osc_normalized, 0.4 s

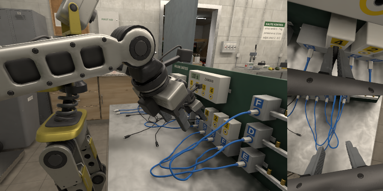R 341 -395 285, 54 25 -81, 42 -91 0, 45. L 619 -109 142, 67 0 -74, 0 -100 0, 11. Base. Camera 197 -696 445, 20 94 -29, 98 -20 1

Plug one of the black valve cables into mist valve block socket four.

[0.000, 0.000, 0.000, 0.000, 0.000, 0.000, 0.17, 0.054, 0.022, -0.001, 0.007, -0.016, 0.014, 0.99, 0.000, 0.000, 0.000]
